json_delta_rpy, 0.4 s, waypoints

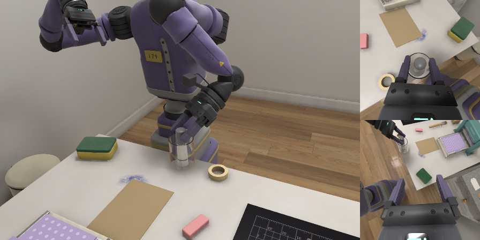R 327 -71 285, 40 66 -64, 92 -32 25, 68. L 371 205 93, 68 -46 -58, -56 -83 0, 39. Camera 884 492 459, -76 -42 -49, -46 89 -6

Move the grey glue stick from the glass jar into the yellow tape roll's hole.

{"right": {"position": {"x": -0.1, "y": 0.3, "z": 0.1}, "rotation": {"roll": 0.0, "pitch": -0.1, "yaw": 0.0}}, "left": {"position": {"x": 0.1, "y": -0.1, "z": -0.1}, "rotation": {"roll": 0.1, "pitch": 0.0, "yaw": -0.1}, "grip": 1.00}}
